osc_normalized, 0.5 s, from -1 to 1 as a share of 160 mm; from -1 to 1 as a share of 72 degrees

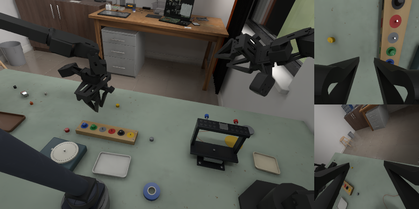R 386 -284 253, 53 65 -55, 41 -76 -50, 66. L 287 100 61, 1 5 -100, -100 9 0, 28. Camera -152 -152 467, 78 8 -62, 17 -98 9

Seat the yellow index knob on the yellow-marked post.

[0.000, 0.000, 0.000, 0.000, 0.000, 0.000, -1.00, 0.483, -0.186, -0.060, -0.038, 0.003, 0.043, 0.16]
